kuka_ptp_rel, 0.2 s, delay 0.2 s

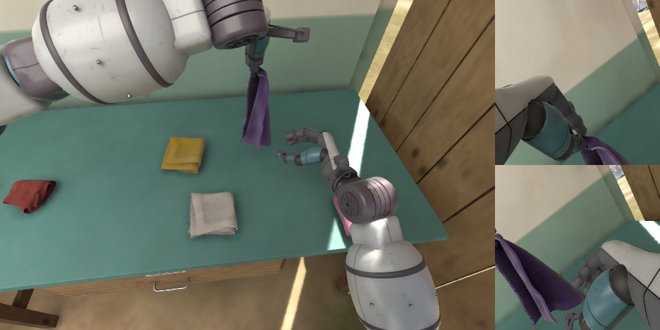R joints 12 12 1 132 23 -50 68, 619 -159 966, 53 75 -39, 82 -58 0, 45, tips 21 25 153, 30 91 154, 6 91 154. L joints 101 28 -75 116 32 -85 71, 726 -82 1156, 33 -6 -94, -92 19 -34, 0, tips 19 -46 153, 30 -65 155, 6 -62 154. Torso joints 492. Base. Head -6 52. Camera 183 -8 1451, 62 -6 -78, -10 -99 0

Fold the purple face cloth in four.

R: GRIP(45.1)
